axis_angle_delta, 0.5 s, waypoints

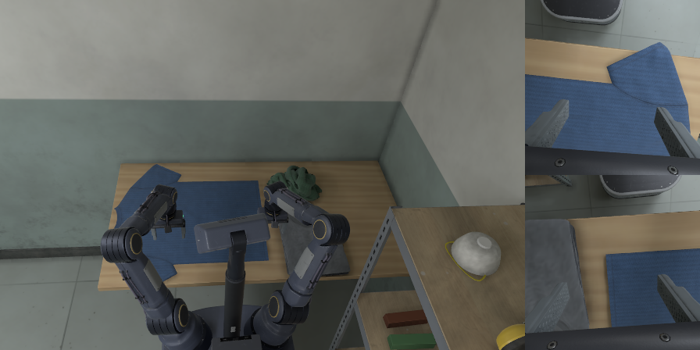R 406 -188 246, 0 0 -100, 0 100 0, 97. L 398 203 261, 0 0 -100, 0 100 0, 95. Base. Camera -648 87 1603, 70 -15 -70, -13 -99 8

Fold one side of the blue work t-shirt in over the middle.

right position: 3.3 1.6 -10.1; rotation: -0.40 -0.91 0.09 0.4; gripper: 4.5
left position: -3.0 10.4 -11.4; gripper: 4.5
